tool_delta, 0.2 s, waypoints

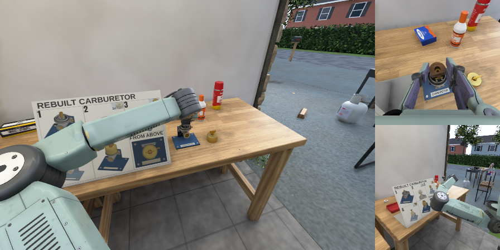R -11 310 574, -3 60 80, 100 0 4, 37. Base. Head -21 31. Camera 451, 0 52 85, 100 0 0

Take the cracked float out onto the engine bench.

R506509483498500501463
